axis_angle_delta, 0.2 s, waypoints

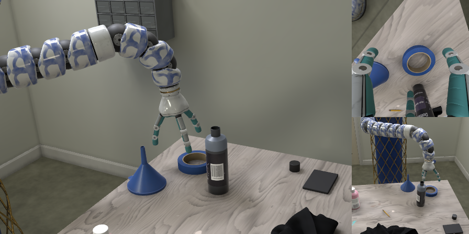R 818 253 89, 12 4 -99, 94 31 12, 142, tips 0 -82 147, 71 41 147, -71 41 147. Camera 1527 -828 703, -51 77 -38, 85 52 -8

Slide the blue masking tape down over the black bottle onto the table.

position: -0.8 -0.3 -0.2; rotation: -0.39 0.75 -0.53 2.2; thumb: 0.0 0.0 0.0; index: 0.0 0.0 0.0; middle: 0.0 0.0 0.0
